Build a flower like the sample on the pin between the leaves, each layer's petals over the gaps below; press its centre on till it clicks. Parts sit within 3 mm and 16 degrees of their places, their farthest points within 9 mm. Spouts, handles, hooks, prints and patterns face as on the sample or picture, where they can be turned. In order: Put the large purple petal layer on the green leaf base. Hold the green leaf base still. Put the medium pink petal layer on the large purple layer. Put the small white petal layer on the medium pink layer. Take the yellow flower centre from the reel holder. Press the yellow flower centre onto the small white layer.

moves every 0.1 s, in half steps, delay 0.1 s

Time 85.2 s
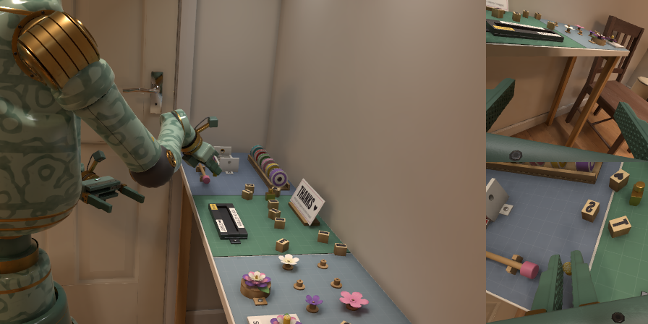C518 R491619602553569549568500426011e460585503 L436633560584512447448492415110e325594581

R526490391498514500500
R527496387498514500500
R527500387498514500500
R527502389500514500500
R527502389500514500500
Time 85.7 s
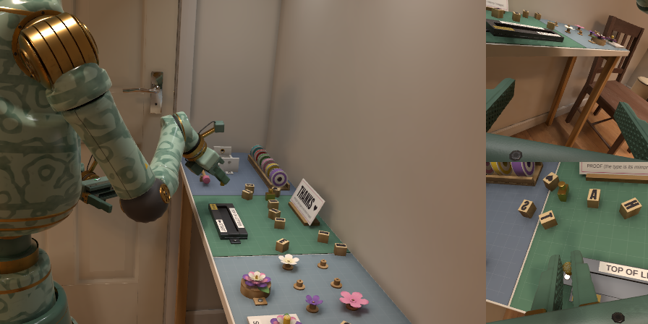C518 R498615572558570542558500419011e460594481 L436633560584512447448492415110e325594581

R525502387500514500500
R525502387498514500500
R525502387498514500500
R527502389500514500500
R527502387500514500500
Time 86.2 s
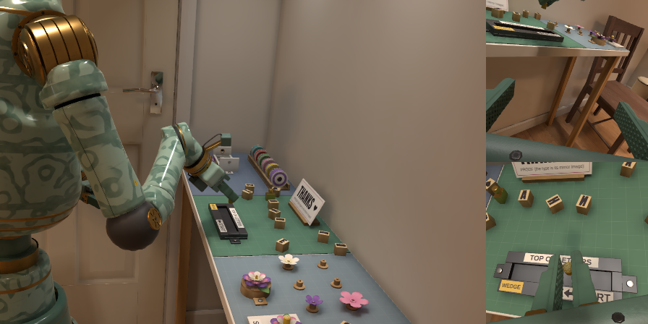C518 R504615543563570535549500413011e460596457 L436633560584512447448492415110e325594581

R525502387498514500500e490480405
R523502386498514500500e488474406
R525500389500514500500
R525500389500514500500
R525502389498514500500
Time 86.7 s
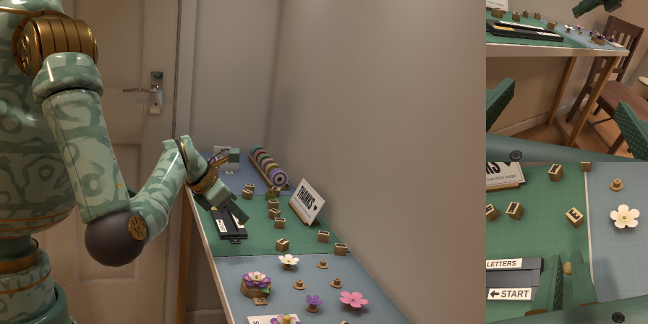C518 R511615513566570528538501407011e458590431 L436633560584512447448492415110e325594581

R525506387498514500500
R525512389500514500500
R524520391500512500500
R521524404498512500500e492434440
R517524422498510500500e489452460
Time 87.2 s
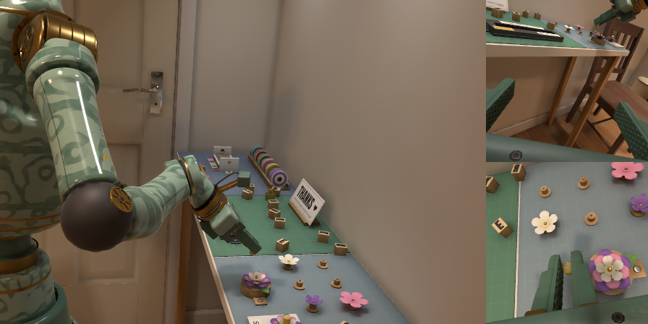C518 R517619484569570520527501404011e457570407 L436633560584512447448492415110e325594581

R510516451
R504508476
R502502492500502500500
hold
hold
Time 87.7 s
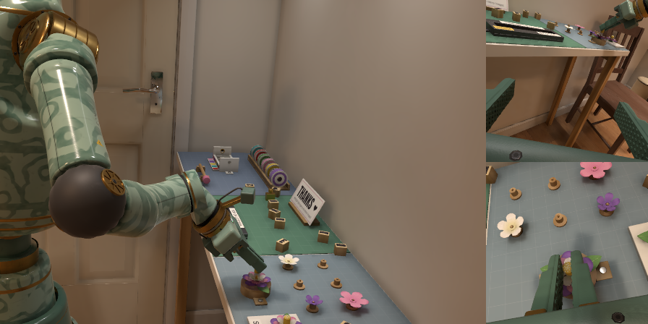C518 R519622475570570517523500403011e456563401 L436633560584512447448492415110e325594581

hold
R498502500
R500504500
R500506500
R500510502
R498512500
R498510500
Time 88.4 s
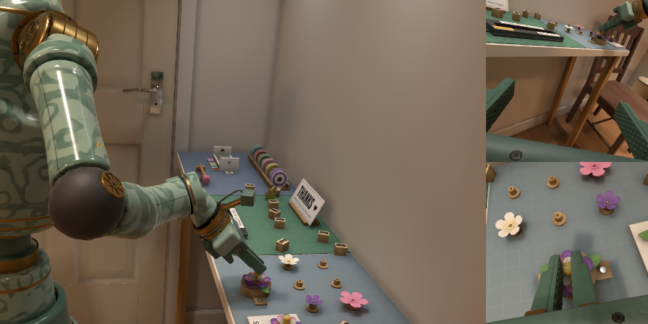C518 R519623475570570516523500403011e456564402 L436633560584512447448492415110e325594581

R500508500
hold
hold
hold
R500502500
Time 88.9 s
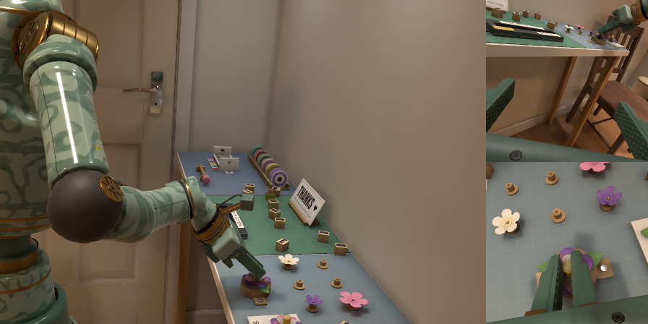C518 R519625475570570516523500403011e455565402 L436633560584512447448492415110e325594581

R500506500
R498512500
R498518500
R498522500
R500522500
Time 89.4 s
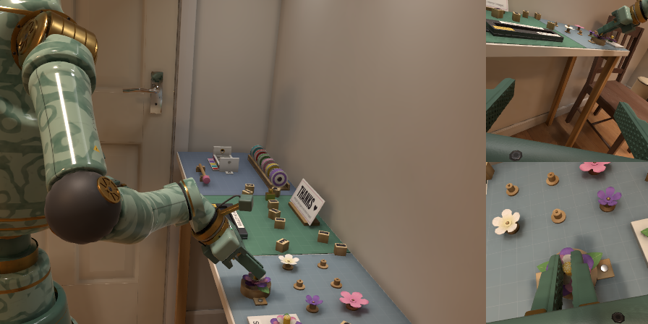C518 R519625475571569516523500403011e454566402 L435633560584512447448492415110e325594581

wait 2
R500520500
R500516500
R500508500500500502500
R500500500500500500500
R500496500
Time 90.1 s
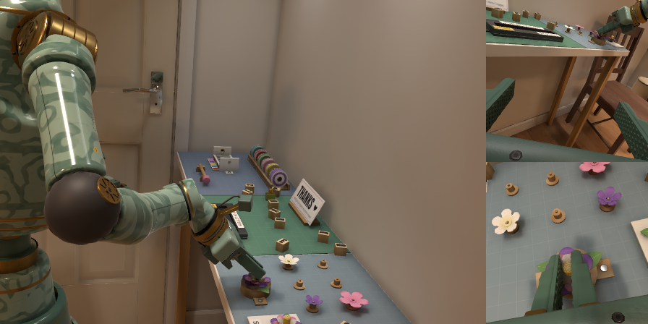C518 R519625475571568516523499403011e454566402 L436633560584512447448492415110e325594581

R500494500
hold
R500496500500500498500
hold
hold
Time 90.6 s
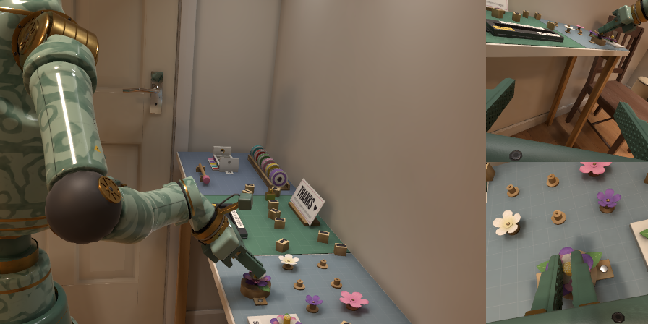C518 R519625475571568516523500403011e455565402 L436633560584512447448492415110e325594581

R498504500
R498506500500500500540
R500504500500500500540
R500502500500500500529
hold
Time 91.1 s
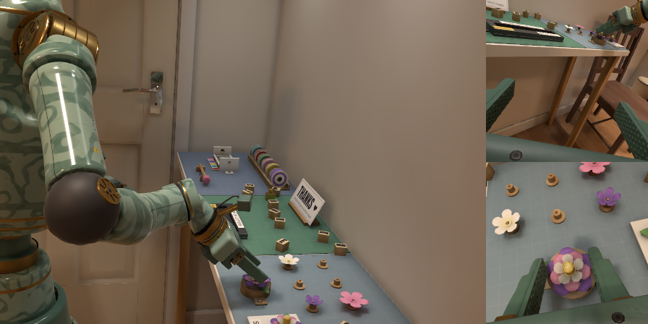C518 R519625475572568516523500403051e454566402 L436633560584512447448492415110e325594581

R500498500
R500494500
R498486500
R492468498
R484448496
